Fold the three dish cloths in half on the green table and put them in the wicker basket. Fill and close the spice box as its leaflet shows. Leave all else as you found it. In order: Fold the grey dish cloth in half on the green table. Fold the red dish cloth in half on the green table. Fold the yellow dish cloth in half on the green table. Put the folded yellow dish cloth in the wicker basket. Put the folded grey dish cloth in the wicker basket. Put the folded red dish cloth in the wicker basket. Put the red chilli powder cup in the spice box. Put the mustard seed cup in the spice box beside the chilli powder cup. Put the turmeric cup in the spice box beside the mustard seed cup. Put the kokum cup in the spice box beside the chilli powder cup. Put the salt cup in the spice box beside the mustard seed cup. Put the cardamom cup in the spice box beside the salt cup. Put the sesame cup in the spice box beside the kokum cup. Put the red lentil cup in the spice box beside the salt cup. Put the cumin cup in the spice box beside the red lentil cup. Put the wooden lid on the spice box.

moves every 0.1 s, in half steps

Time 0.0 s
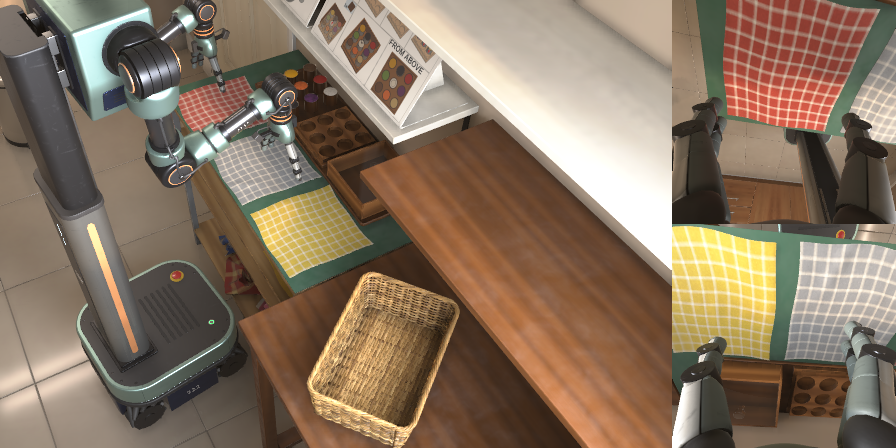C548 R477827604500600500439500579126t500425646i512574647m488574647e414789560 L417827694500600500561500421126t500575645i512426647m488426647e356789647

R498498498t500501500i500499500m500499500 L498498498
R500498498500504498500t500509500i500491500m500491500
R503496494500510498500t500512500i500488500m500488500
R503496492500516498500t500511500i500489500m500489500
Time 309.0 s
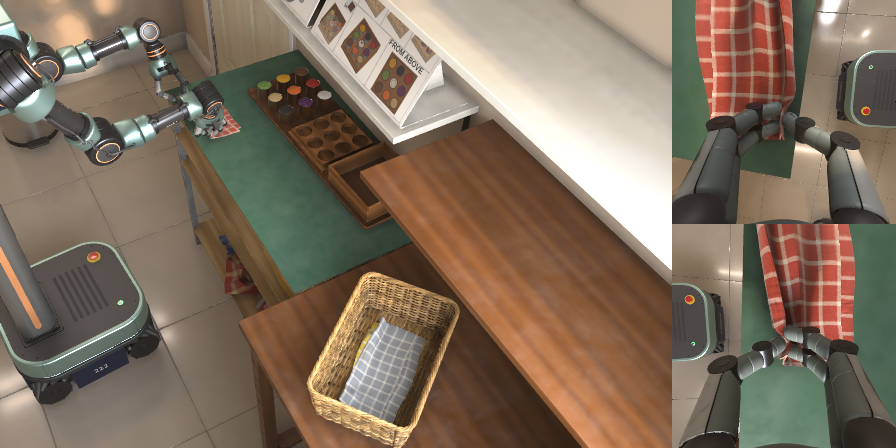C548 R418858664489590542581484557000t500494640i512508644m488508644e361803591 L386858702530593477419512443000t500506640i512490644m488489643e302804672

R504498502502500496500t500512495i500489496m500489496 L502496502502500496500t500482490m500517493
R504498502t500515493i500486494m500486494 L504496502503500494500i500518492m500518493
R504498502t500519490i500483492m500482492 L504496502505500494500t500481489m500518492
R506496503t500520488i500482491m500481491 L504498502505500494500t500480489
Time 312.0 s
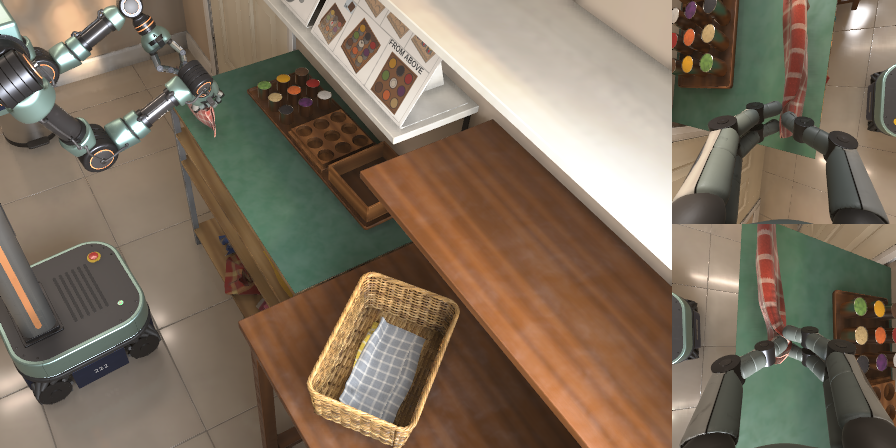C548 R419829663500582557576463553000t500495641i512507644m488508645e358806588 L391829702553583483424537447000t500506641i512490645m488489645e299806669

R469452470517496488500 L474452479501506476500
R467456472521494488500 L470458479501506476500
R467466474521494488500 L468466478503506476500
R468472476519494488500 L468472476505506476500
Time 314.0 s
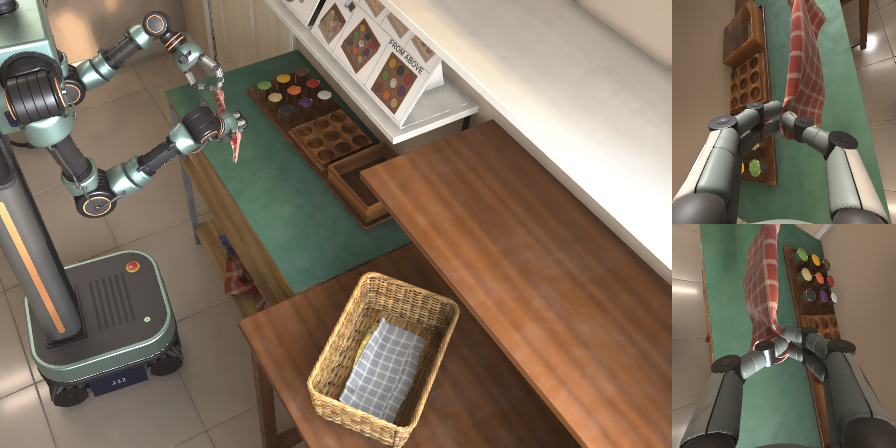C548 R444817622522567571575441531000t500495641i512507644m488508645e365812554 L425817667567566466426559468000t500506641i512490645m488489645e321812658

B544456432
Rm500479489 B546453428
B548451426
B549450424
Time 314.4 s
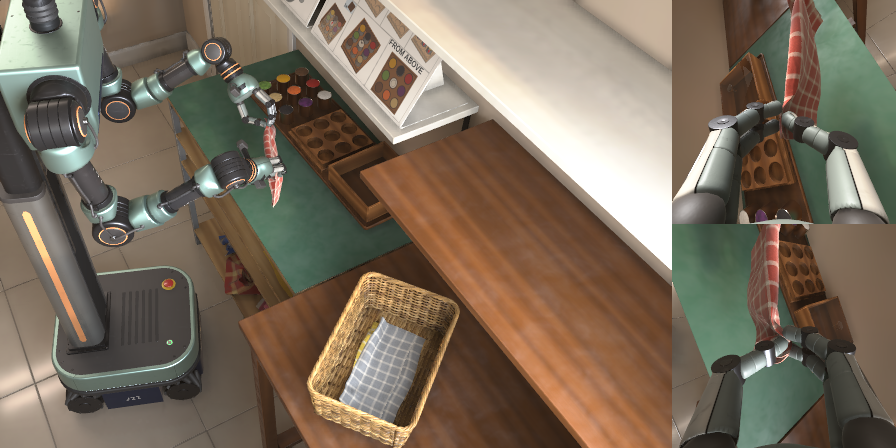C548 R477817576539567564580442512000t500495641i512507644m488508645e381812532 L469817623556566451420559488000t500506641i512490645m488489645e360812643

B549450422
Lt500479488 B549448420
B548450423
B546452427
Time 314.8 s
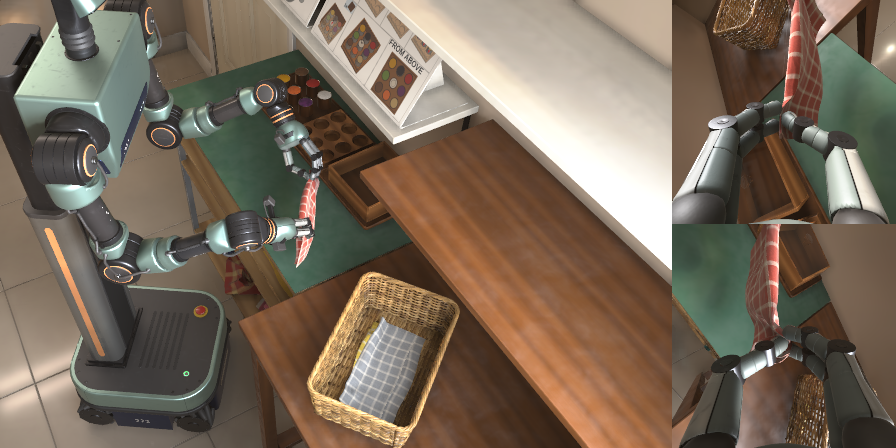C548 R496817525553566553581442493000t500496641i512507644m488509645e392812505 L500817573543566439419559507000t500505641i512490645m488489645e398812618

Lt500479487m500520490 B545455430
Li500521490m500521490 B543457433
B539461439
B535465446
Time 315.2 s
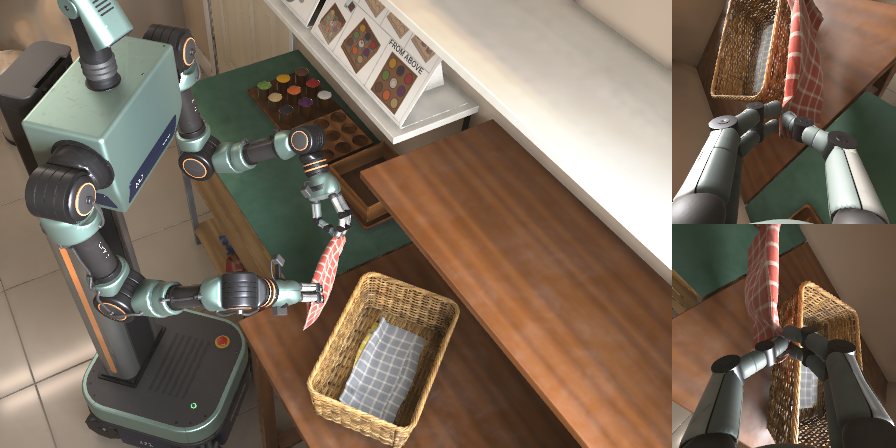C548 R502817480562566542578442477000t500496641i512507644m488509645e396812480 L515817526530566432422559523000t500505641i512490645m488489645e425812589

B531470453
B527475459
B522479466
B517484475
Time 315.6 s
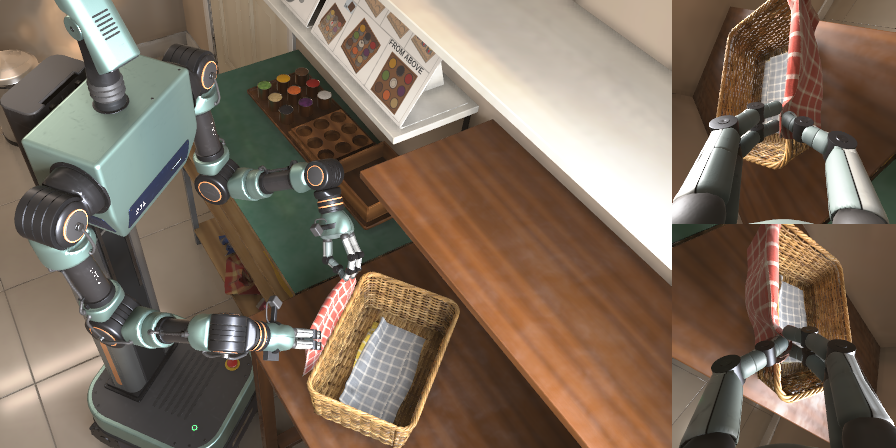C548 R501817453566566534575442468000t500496641i512507644m488509645e396812464 L520817498522566429425559531000t500506642i512490645m488489645e439812569

B511490484
hold
hold
hold
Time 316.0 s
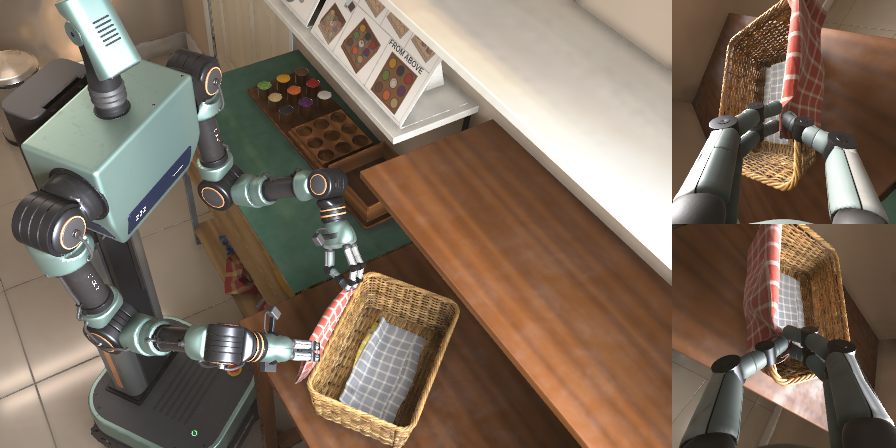C548 R500817449567566533574441467000t500496641i512507644m488509645e396812461 L520817493521566428426559533000t500506642i512490645m488489645e442812564

hold
hold
hold
hold
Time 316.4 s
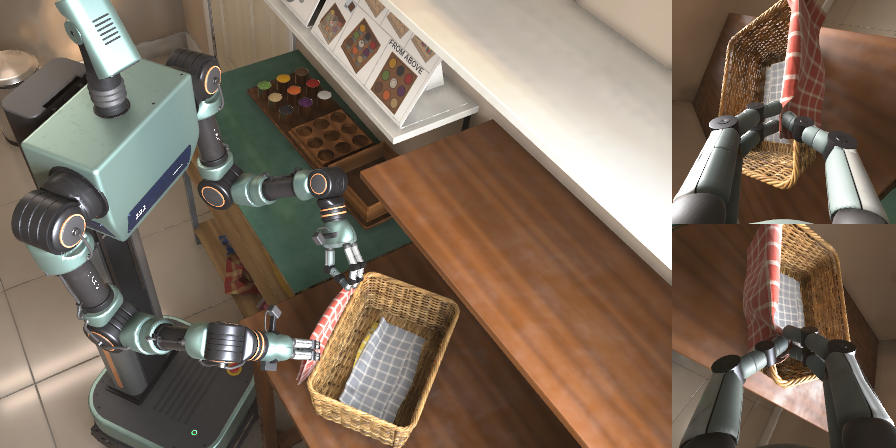C548 R501817449567566533574442467000t500496641i512507644m488509645e396812461 L520817493521566428426559533000t500506642i512490645m488489645e442812564

hold
hold
hold
hold
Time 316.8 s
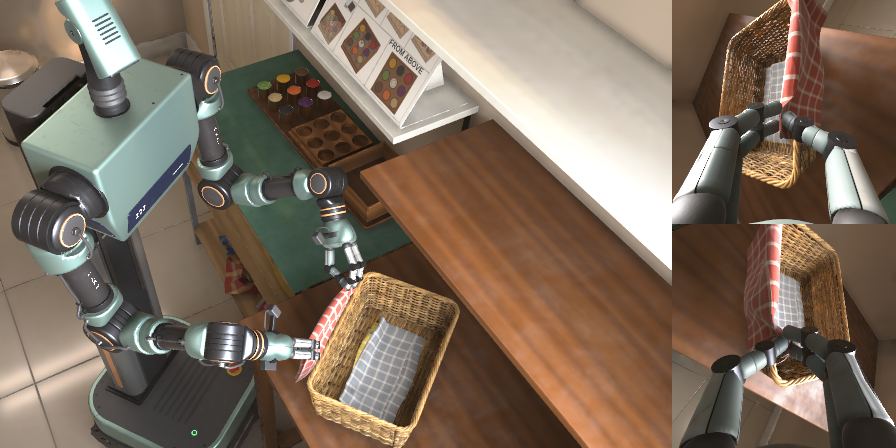C548 R501817449567566533574441467000t500496641i512507644m488509645e396812461 L520817494521566428426559533000t500506642i512490645m488489645e442812564

hold
hold
hold
R496490504498500496500 L496492504498500496500
R495484506497498490500 L495484506497500492500
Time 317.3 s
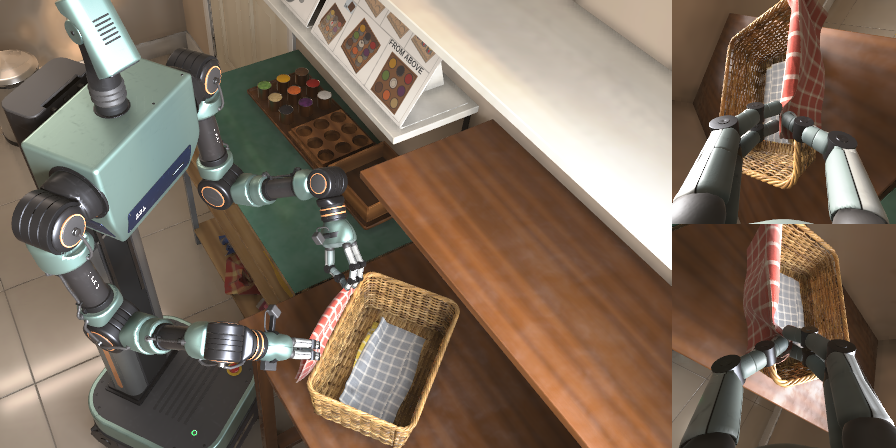C548 R501816449568566532573441467000t500496641i512507644m488509645e396812461 L520816493522566428427560532000t500506642i512490645m488489645e441812564

R493482505497498488500 L495482506495500489500
R493482505497498488500 L495482506493500487500
R495480506496498485500 L495480506494500485500
R497478506496498485500 L495478506494500485500t500478487
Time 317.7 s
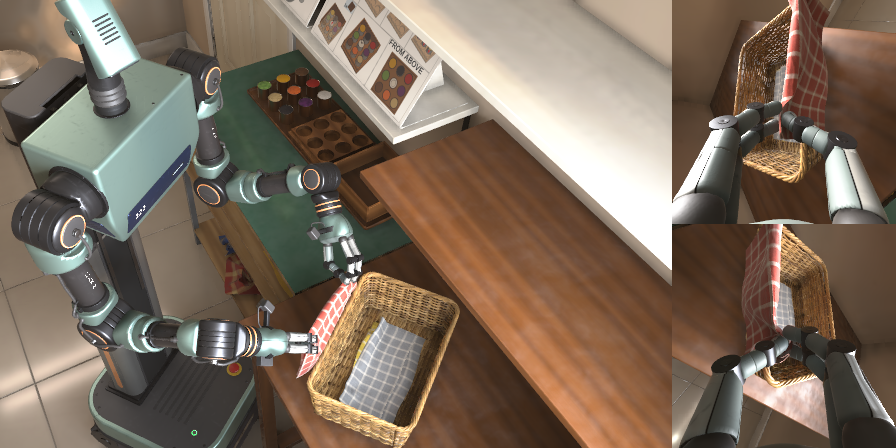C548 R500813450573560532568433470000t500496641i512507644m488509645e392813462 L520812495527560425433568530000t500505641i512490645m488489645e438813567

R497478506496498483500 L497480506494502485500
R499480506496498483500 L499478506494502485500
R500478504496496483500 L499478506494500485500t500478486
R500478504496496481500 L500478504494500483500i500522489
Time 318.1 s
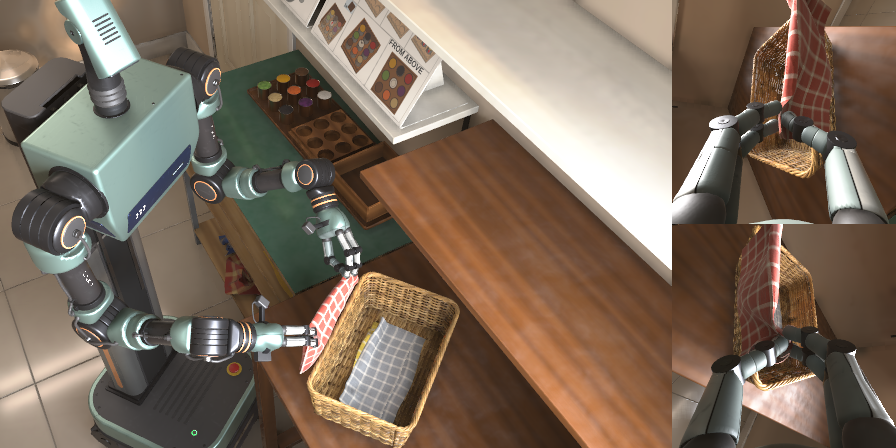C548 R500808451579552532560424474000t500496641i512507644m488509645e389813463 L520808496533554422441576527000t500505642i512490645m488489645e436813570

R502478504496498481500 L502478502492500483500
R504476502494498481500 L504476502492498483500
R506474503494496479500 L508474503492498481500
R510476501494496479500i500481490 L510476501492498479500
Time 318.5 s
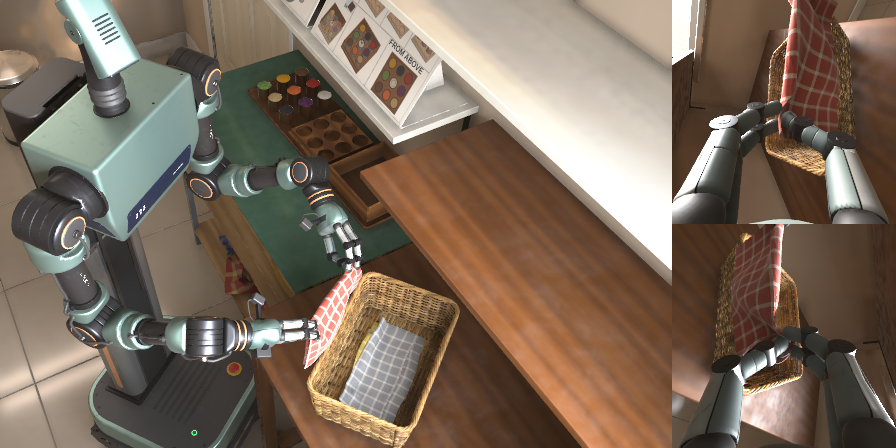C548 R501803452585541532549415478000t500496641i512507644m488509645e386813463 L521803496540544420451584522000t500505642i512490645m488489645e433813572

R514478500494496479500 L512478501492498479500
R516478498492496479500 L514478500492496479500
R521480496492498481500 L521480496494496481500m500522489
R525484493494500483500 L527484493494498483500
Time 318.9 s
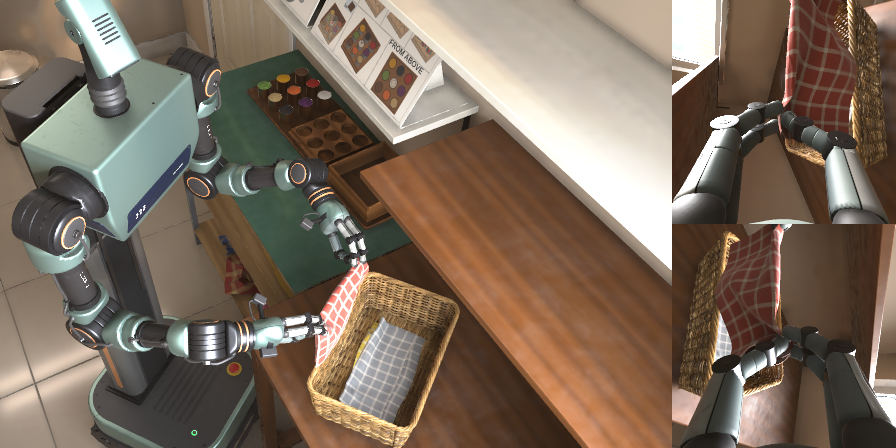C548 R505799452589531532538409484000t500496641i512506644m488509645e387813463 L524799496547535419462591517000t500505642i512491645m488490645e432813573

R536486486494500485500 L538488486494498485500m500521490
R546490481493502487500 L545490479495496487500
R551494477495504491500 L549494475497496490500t500478486
R549498477496506496500 L549498477499496494500
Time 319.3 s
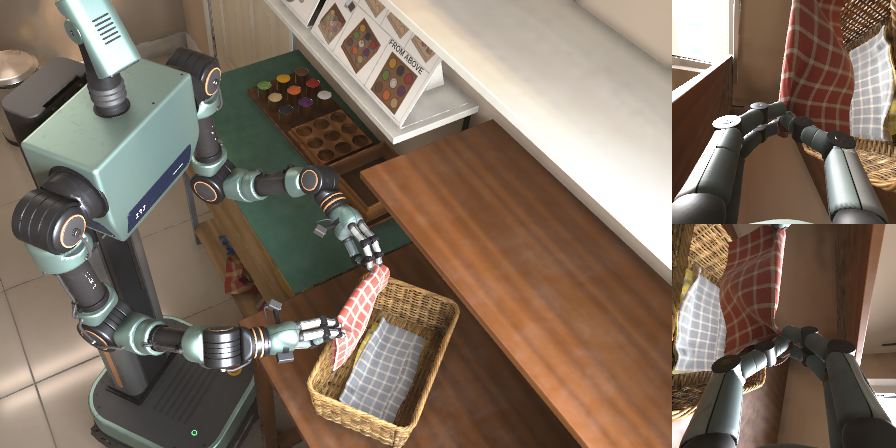C548 R515796448593523530528405488000t500496641i512506644m488509645e394812461 L535796491552526419472595513000t500505642i512495644m488492644e437813569

R547502479496508498500 L547502479500494496500
R546504481496510500500 L547504479500494498500
R546508481498510502500 L547508479502494500500
R544510481500510504500 L544510481504494502500
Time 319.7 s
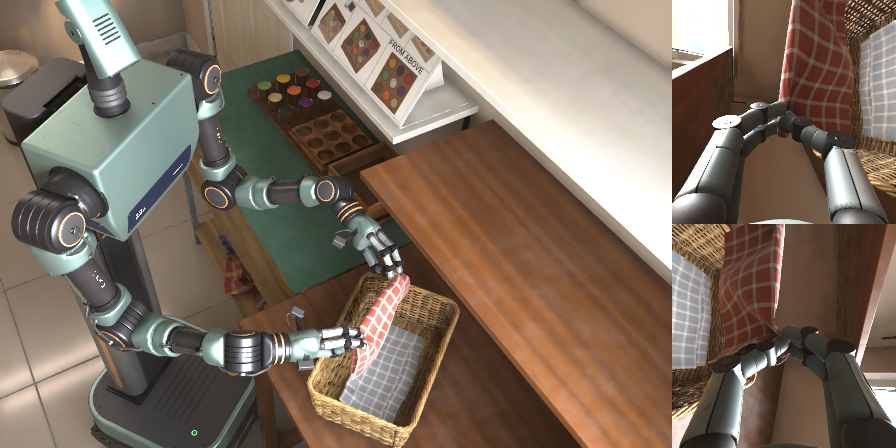C548 R525797443594523524526404488000t500496641i512506644m488509645e403811461 L544797487555525420474596512000t500504642i512494644m488492644e445812562

R544516481499510506500 L545516479506492505500
R542524481499510510500 L542524481506490505500
R540530482501510510500 L540530480505490507500
R540532484501510510500 L538532482507490509500
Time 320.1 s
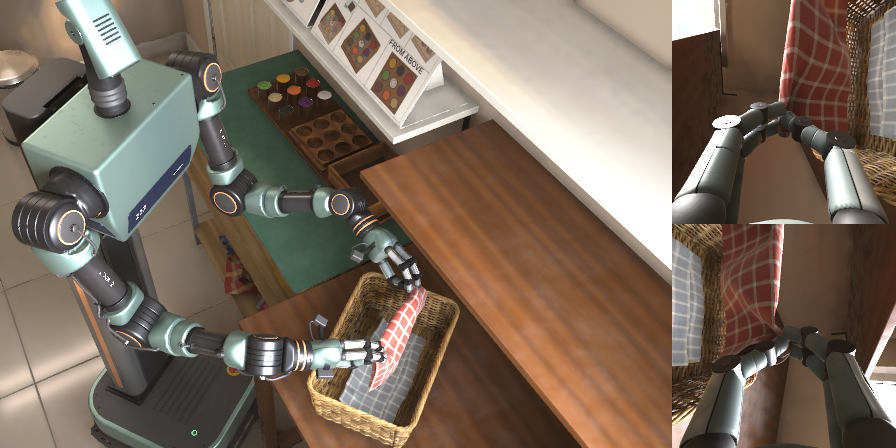C548 R536803438594529517531406486000t500496641i512506644m488509645e411808460 L556803482559531426469594514000t500504642i512494644m488492644e451809556

R536534486502510514500 L536532484511490511500
R534534486504510521500 L534534486512490515500
R530534485505510525500 L530536485514490520500
R527536489505510525500 L526536487516490520500
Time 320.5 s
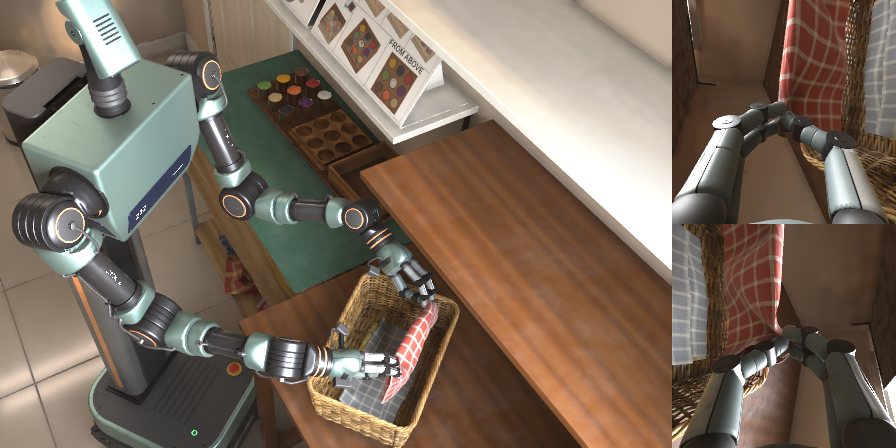C548 R544812435590542511543412481000t500496641i512506644m488509645e419805459 L564812478560544433457588519000t500504642i512494644m488492644e458806550

R519532492505510525500 L519532490516490520500
R513528495503508525500 L513528493514490520500
R508524497503508525500 L508522497514492520500
R506522497503508525500 L506520497516494520500
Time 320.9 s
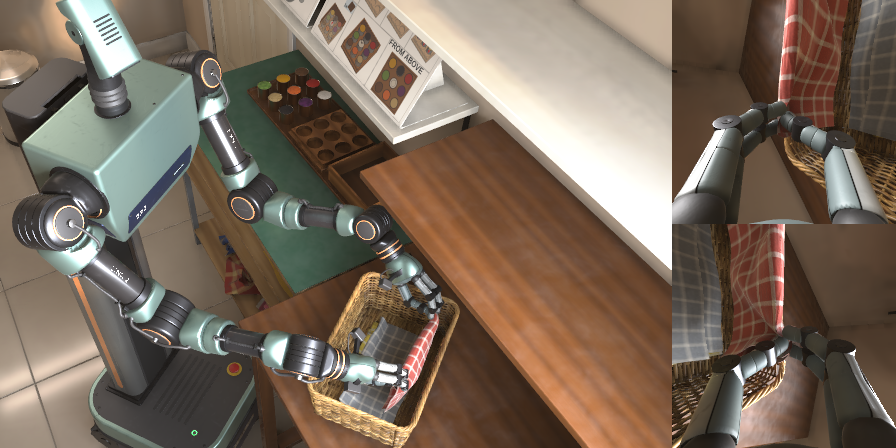C548 R547818433583555508555420476000t500496641i512506644m488509645e427801458 L567818477557558442445580525000t500504641i512495644m488492644e464802544

R506520499504506523500 L504522496516494520500
R502522500504506523500 L500524498516492518500
R496524502503506525500 L496524502516494518500
R491526505503506525500 L492524503516494518500
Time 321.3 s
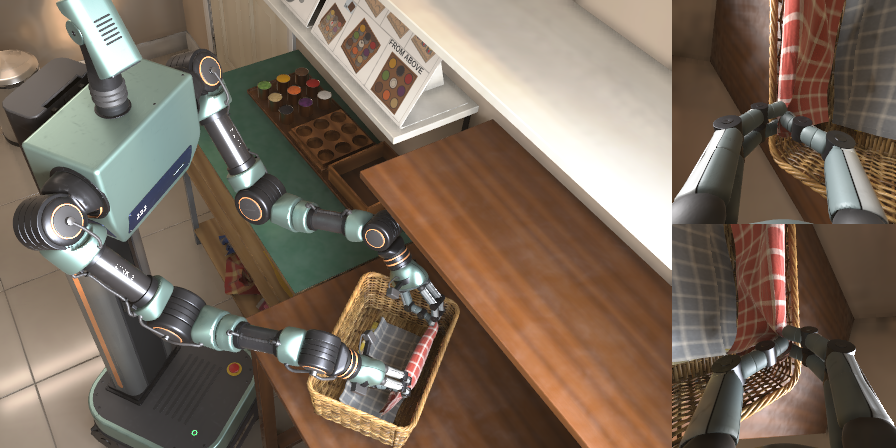C548 R548825433571571505568434470000t500496641i512506644m488509645e433796457 L568825476549573453432566531000t500504641i512495644m488492644e469797540

R489526507504506523500i500481490 L487526505514494518500
R485526508504506523500 L485528506514494518500
R481526508504504523500 L483528508514496518500
R479528510504502523500 L479528510512498517500
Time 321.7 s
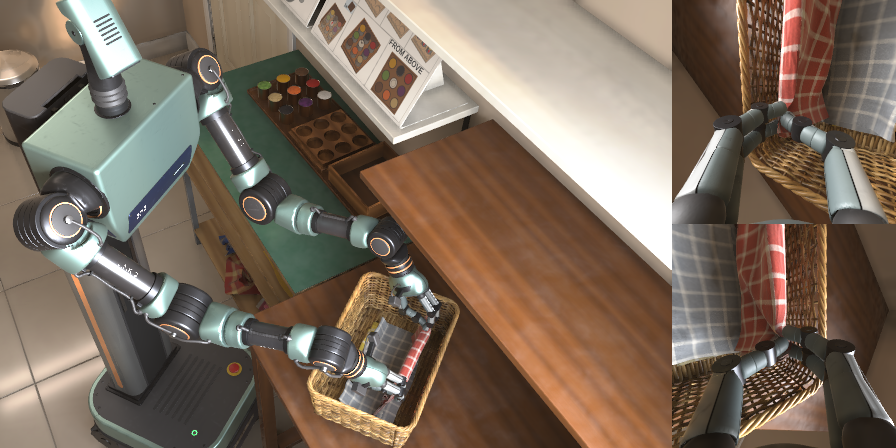C548 R546831434559580505576446465000t500496641i512506644m488509645e436794457 L565831478542583463423554534000t500504641i512495644m488492644e472794537

R477528512506502521500 L475526509512498517500
R473526511506502521500 L473526511512498517500
R473524511504502521500 L473524511510498517500
R473522511504500521500 L472524513510500519500
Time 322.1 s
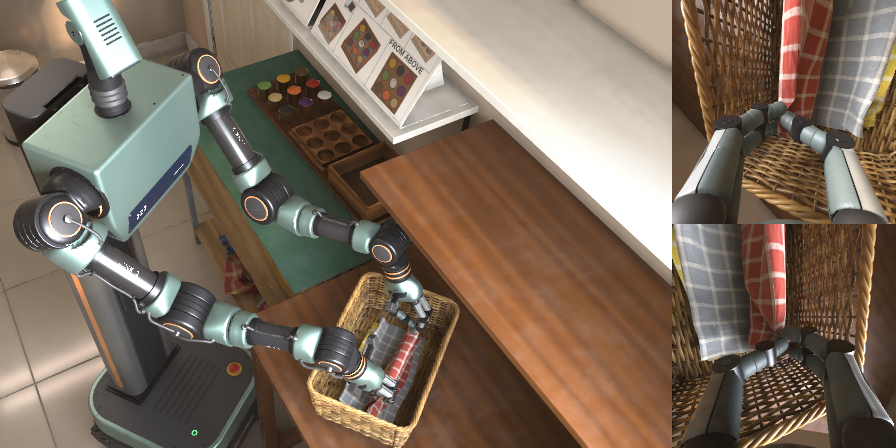C548 R540838437544589507584461462000t500496641i512506644m488509645e438792457 L559838480530591472416539538000t500504641i512495644m488492644e473793536

R472522513506500519500 L474522513508500519500
R475520511506502517500 L477520512506500517500
R473522511504502519500 L475520511508500515500
R475520511504500517500 L473518511508500515500
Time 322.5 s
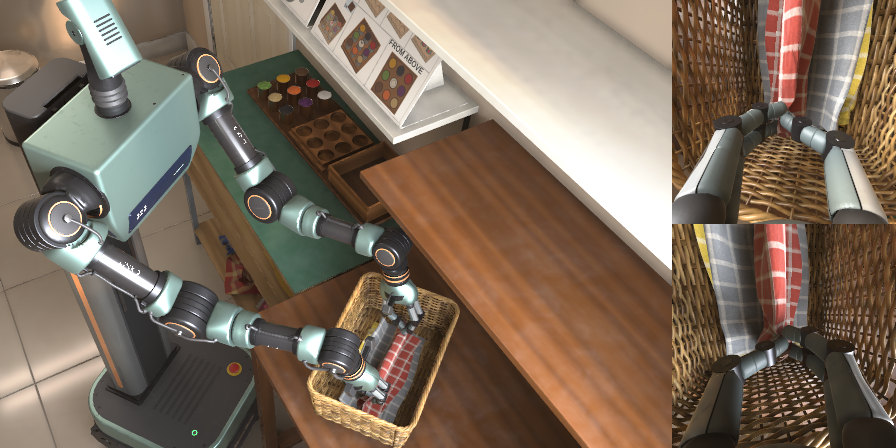C548 R534843439532594511588475460000t500496641i512506645m488509645e439791457 L554843483517596477412525540000t500504641i512495644m488492644e474791536

R475518511504500515500 L473518511506500515500
R475516509504500515500 L477518512505500513500
R477516512504500515500 L477516512505500513500
R479514510503500512500 L477514512505500513500
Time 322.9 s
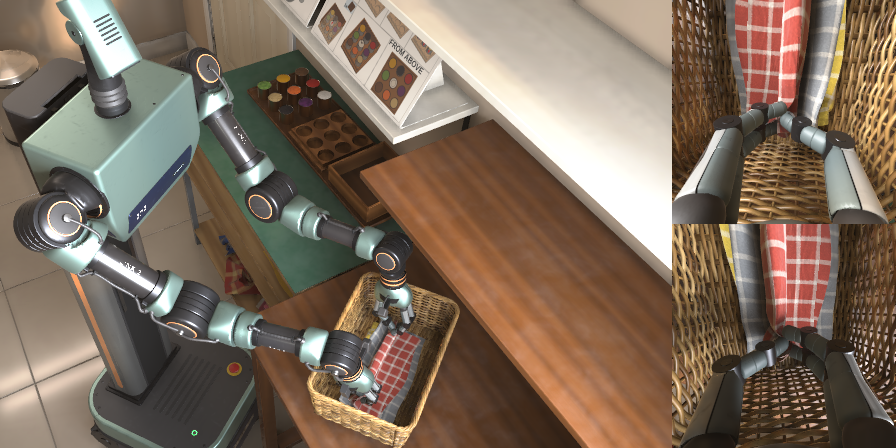C548 R529848441521597514590486459000t500496641i512506645m488509645e440790456 L549848485507598481410515541000t500504641i512495644m488492644e475791536

R477514510503500510500 L477514510505500511500
R479512510503500508500 L481512508505500509500
R487506507501500506500 L487506507
L494500503502500502500
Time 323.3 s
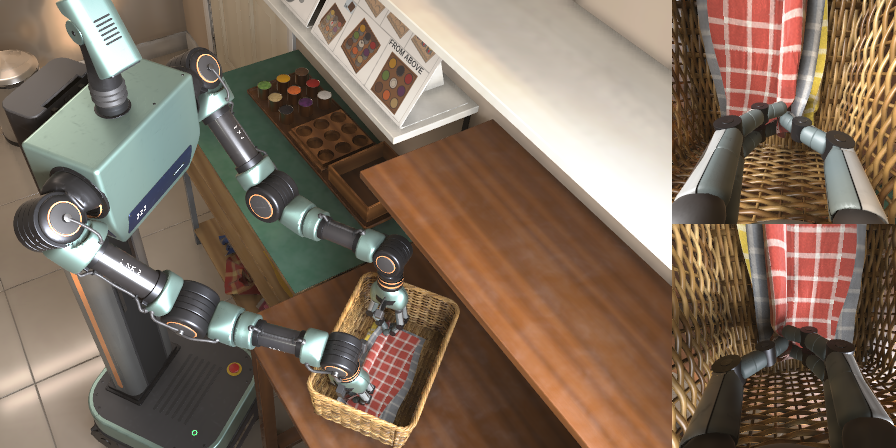C548 R525851443515598516591493459000t500496641i512506645m488509645e440790456 L545850486501599484409508541000t500504641i512495644m488492644e475791536

hold
hold
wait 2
R496496502 L498498502
hold
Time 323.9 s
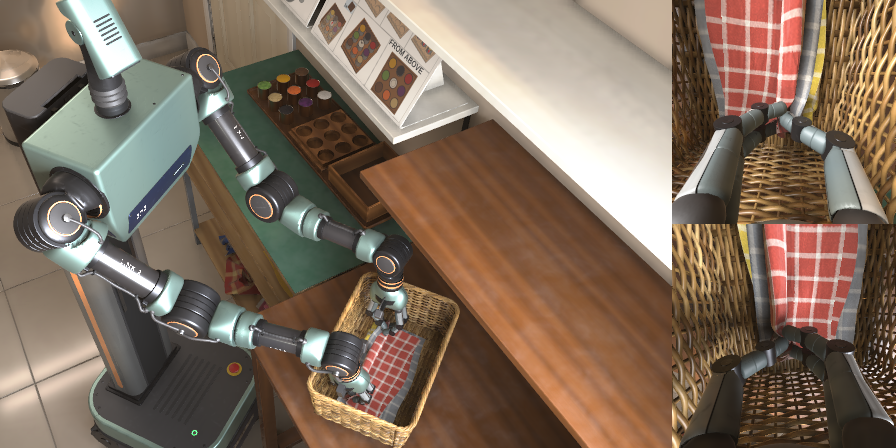C548 R525850443515598516591493459000t500496641i512506645m488509645e440790457 L545850487501599485409507541000t500504641i512495644m488492644e475791536

hold
hold
Rt500518489i500483491m500480490 L496498504t500481488i500516492m500518491
R496498502t500508496i500492496m500490495 Lt500492496i500507497m500509497
R494496501t500491503i500506501m500504500 L496498502t500509502i500492501m500495501
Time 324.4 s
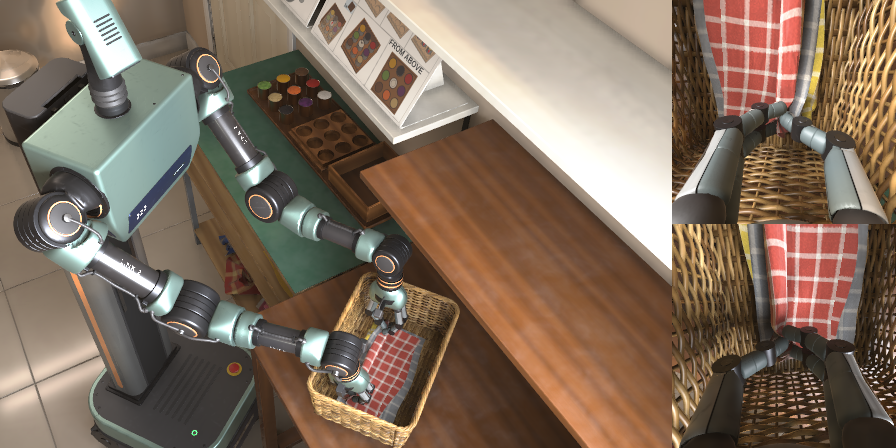C548 R525850443515598516591493459000t500496641i512506645m488509645e440790457 L544850487501599485409507541000t500504641i512495644m488492644e475791536

Rt500487505i500509502m500507502 L496496502t500513504i500490502m500493502
R498494500t500479505i500516502m500514502 Lt500521504i500483502m500486502
R498492502t500489503i500509502m500508502 L498494500t500511503i500491502m500493501
R500490500t500491500i500509500m500509500 L500490500t500509501i500491501m500491501
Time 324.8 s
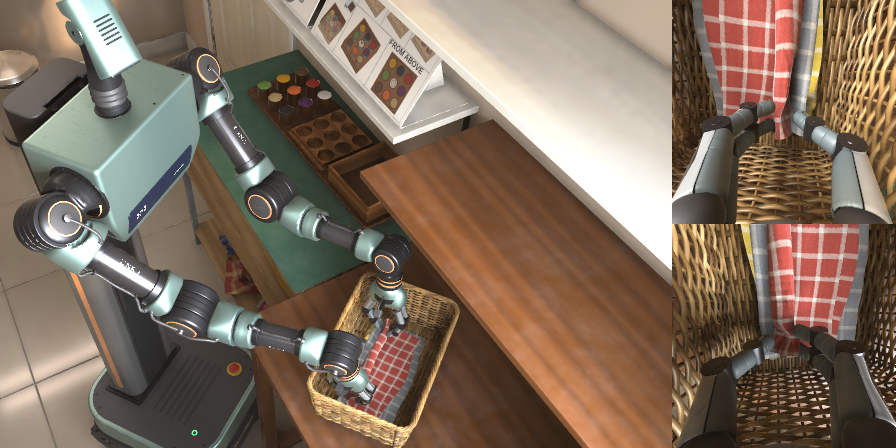C548 R525850443514598516591493459020t500481646i512517647m488518647e439791457 L544850487501599485409507541019t500519645i512482646m488483646e475792536

R502488500t500498500i500503500m500503500 L502484498t500503500i500496500m500496500
R502480498t500496500i500505500m500505500 L502480498t500504500i500495500m500495500
R504476498502500498500m500503500 L502476498498500498500t500503500
R506468497501500490500 L506466497495500493500
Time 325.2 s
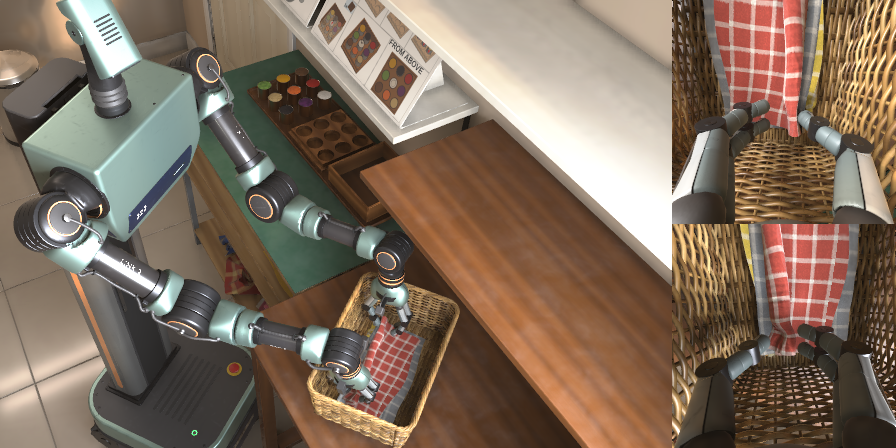C548 R526846443515598516591493459032t500475646i512523647m488524647e440790457 L545846487501599484409508541032t500525646i512476647m488476647e475791536

R507460495502500480500 L508460497489500487500
R506458497503498476500 L508458497488502483500
R507460495500498478500 L506460497488502483500
R504474496500498486500 L504474498
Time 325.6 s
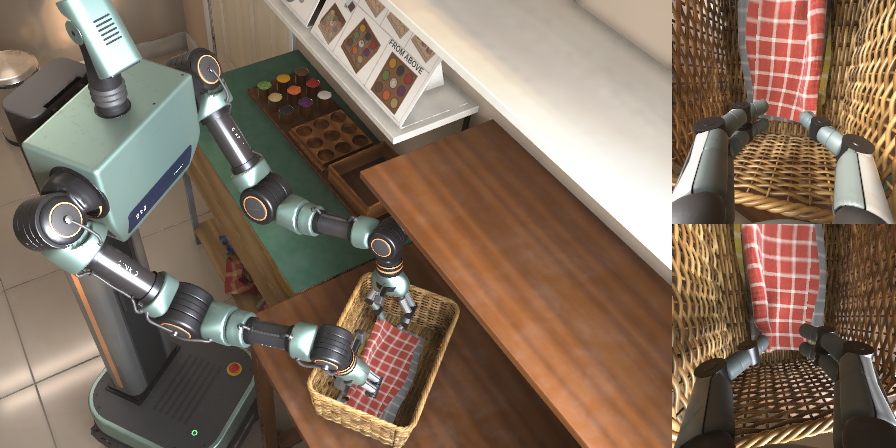C548 R528838442529594517589479460033t500474646i512525647m488525647e436794458 L548838485512596476411521540033t500526646i512475647m488475647e471794537

R502490498501500494500
hold
hold
R496490500501498492500 L498490502493500493500
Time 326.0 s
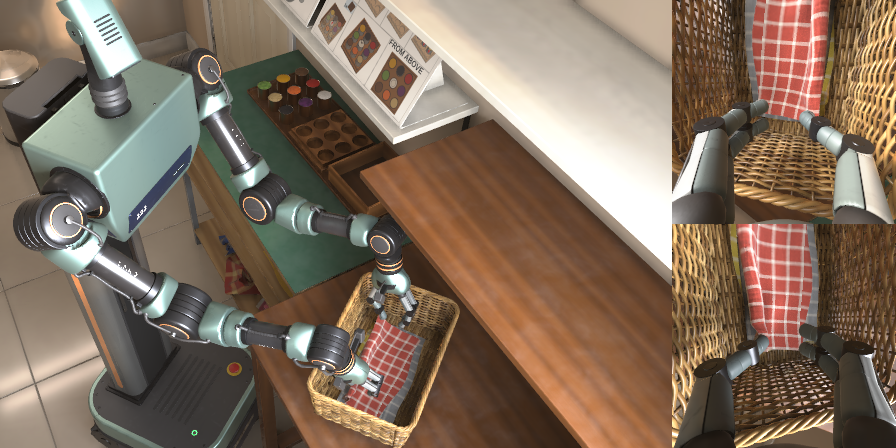C548 R529837442532593518589477460033t500474646i512525647m488525647e435794458 L548837485513596476411522540034t500526646i512475647m488475647e471794537

R494482499500496484500 L496482502487502489500
R492478499500496478500 L494478503483504486500
R494474499501496474500 L496474504482506484500
R494474497501496472500 L498474504478506481500
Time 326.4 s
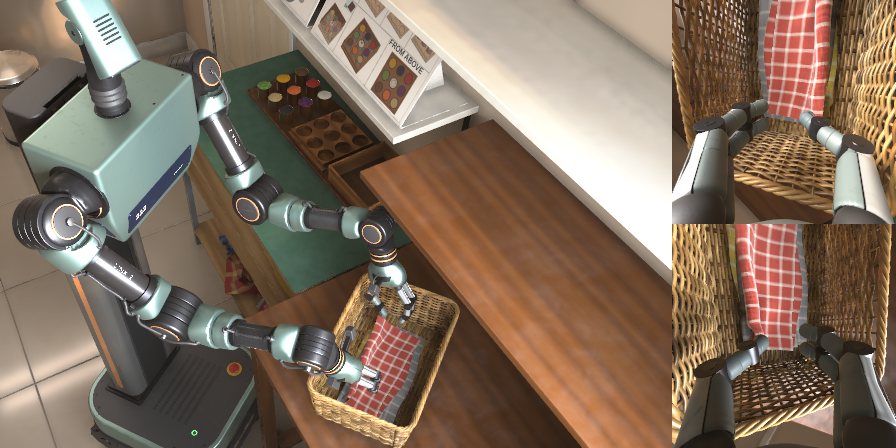C548 R528833441545587519585464462033t500474646i512525647m488525647e429799459 L548833485521591464415535539034t500526646i512475647m488475647e466799541

R492472497501494470500 L496472504476506481500
R490468497502492468500 L494468503474506479500
R486464498502492466500 L491464505474508477500
R479464504500492466500 L481464510476508477500
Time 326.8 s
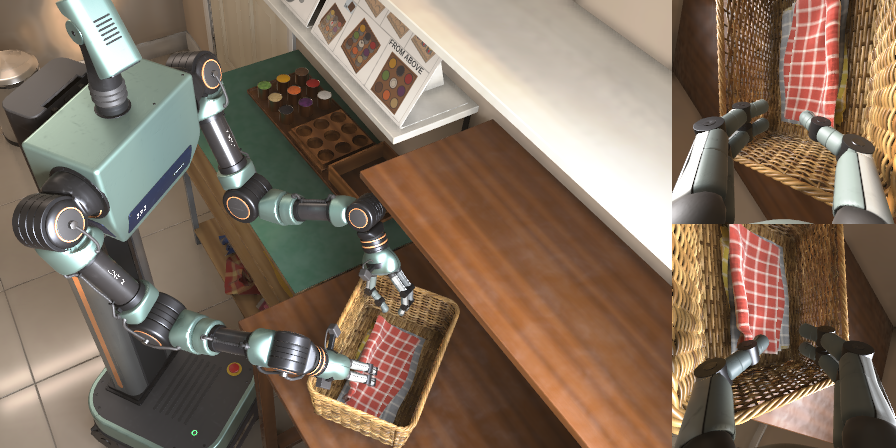C548 R527826441563574522576445466033t500474646i512525647m488525647e419805458 L547826486532578447424555535034t500526646i512475647m488475647e459805548

R471464511499492470500 L470464515476508479500
R462472516502492478500 L464472518481508486500
R458482519505492489500 L460482520488508497500
R455492521508494501500 L456490519495506508500
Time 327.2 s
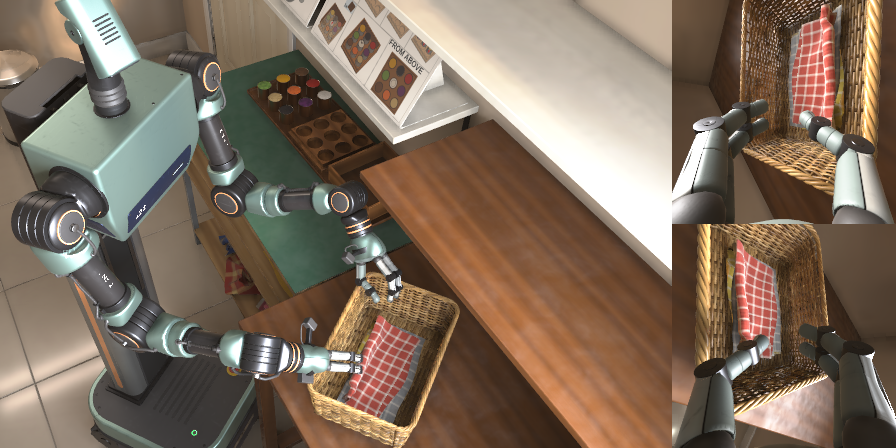C548 R520820444573562527568434469033t500474646i512525647m488525647e408809459 L540820489536567435432566531034t500526646i512475647m488475647e451810556

R451496521509496509500 L451494523500504514500
R451496521509496511500 L451496523502504514500
R456496519507498509500 L456498519501502512500
R470498513506498505500 L472498513
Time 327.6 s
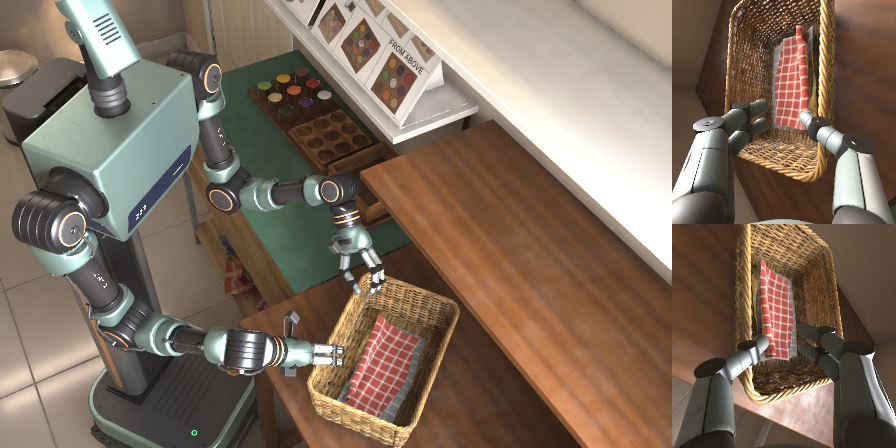C548 R510819448568565533573440467033t500474646i512525647m488525647e403811461 L530819494528570435427560533034t500526646i512475647m488475647e447811560

L489498505
hold
hold
hold
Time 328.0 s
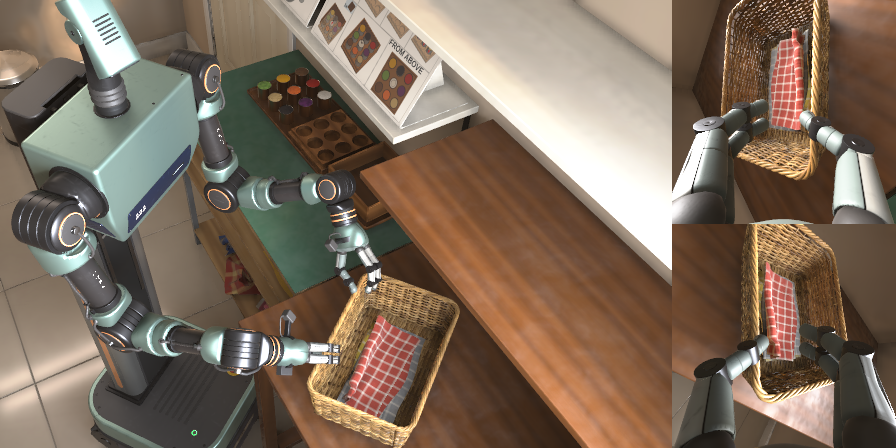C548 R508819449568565534574441467033t500474646i512525647m488525647e402811460 L529819494528571435426559533034t500526646i512475647m488475647e446811561

hold
R516498498498502498500t500506500i500494500m500494500 L513498491498502496500t500495500i500505500m500505500
R535500494495502493500 L528500479497502492500
R547502489493500489500t500506500i500494500m500494500 L539504472495500489500t500495500i500505500m500505500
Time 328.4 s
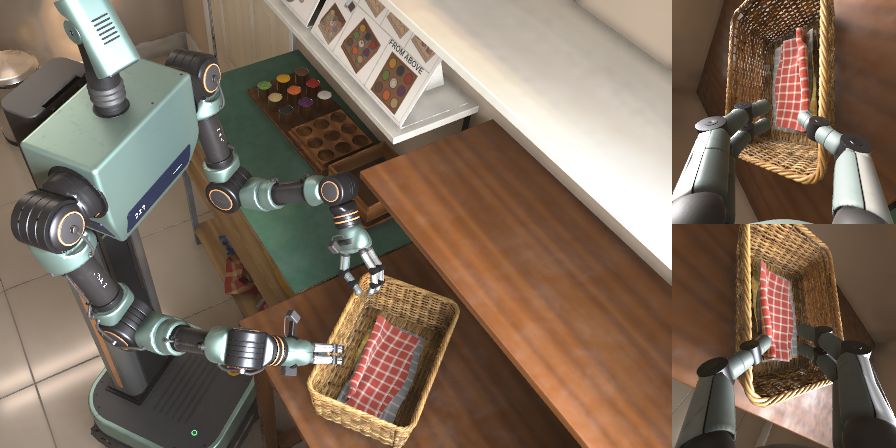C548 R512819448569564533572439467026t500478646i512521647m488521647e405810461 L532819492529569434428562533027t500523646i512478647m488478647e448811559

R550506487493500487500t500506500i500494500m500494500 L542506470495498487500t500495500i500506500m500505500
R546508487493502491500t500506500i500494500m500494500 L539508472497498490500t500495500i500505500m500505500
R542510488494504497500t500506500i500494500m500494500 L535510476501498494500t500495500i500506500m500505500
R540518488497506510500t500506500i500494500m500494500 L534518480510496505500t500495500i500506500m500505500
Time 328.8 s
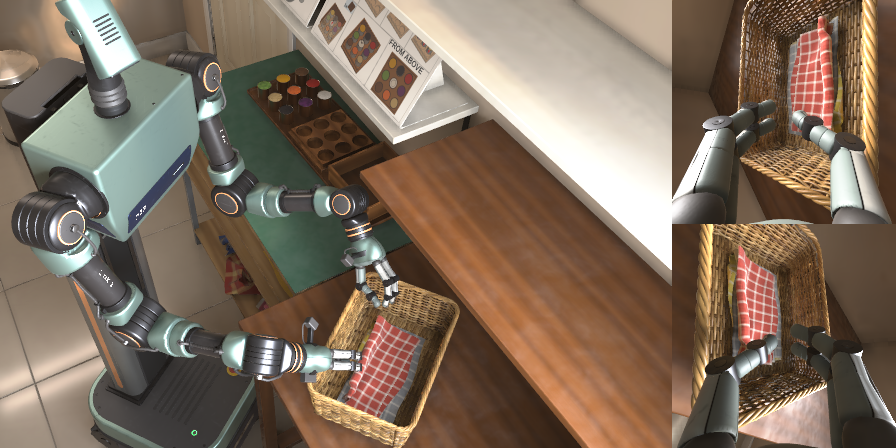C548 R522821445573562529568433470014t500484646i512515647m488515647e411808460 L540821486534566433432567531017t500518646i512483647m488483647e452809555

R536528488500508522500t500505498i500496498m500496498 L534528482519492514500t500495500i500506500m500505500
R530536487499510530500t500513494i500489496m500489496 L530536485522490519500t500496499i500503499m500503499
R521540490498510532500t500501500i500499500m500499500 L521540490524490521500t500487494i500510496m500510496
R513538495496510532500m500501501 L513538493526490519500t500495498i500504498m500504498
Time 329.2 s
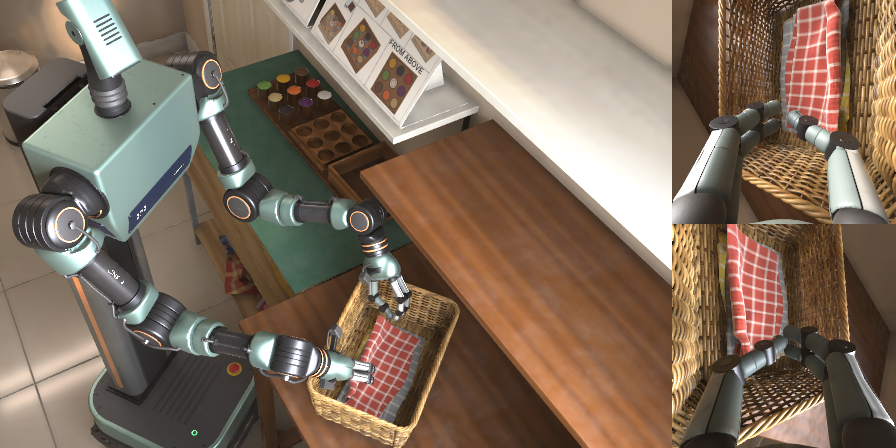C548 R530830442561575524578448465000t500494643i512507645m488507645e422803458 L548830482528579446422552535003t500510644i512491646m488490646e461804547

R508536497494508534500 L509536495528492519500t500490496i500509497m500508497
R506534499495508532500t500497501 L504536496526492517500t500505503i500496502m500497502
R506536499495508532500 L505536494526492517500t500499500i500501500m500501500
R504538500495506530500 L502536496526494517500t500506503i500495502m500496502
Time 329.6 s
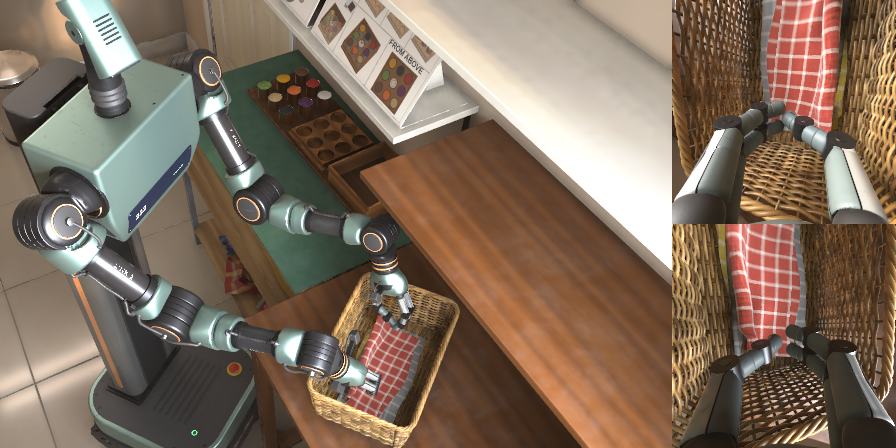C548 R531839441542589518586467462004t500489645i512510646m488510646e432797458 L549839482519592465414533539000t500507644i512493645m488493645e468797539

R504536502495506528500 L502534498523494515500
R500534502495504526500 L498534500519496514500
R496532502493504523500 L496534502514498516500
R494530503494502521500 L496532504511500513500
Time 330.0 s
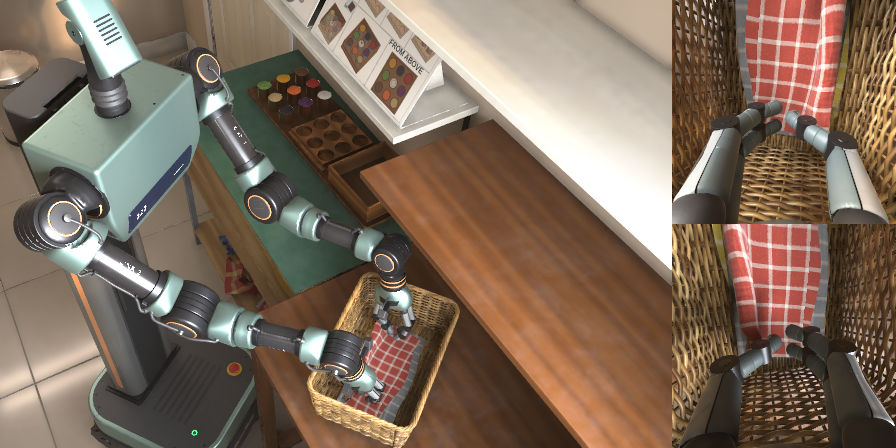C548 R532846441526595514590481460004t500489645i512510646m488510646e440789456 L550846481510597478410519540003t500511645i512490646m488490646e476790535

R493524505496502518500 L496526504509500511500
R491512505499502510500 L492514503505500509500
R489502505502500504500 L487502505502500504500
R485500506504500504500 L483498508502500504500
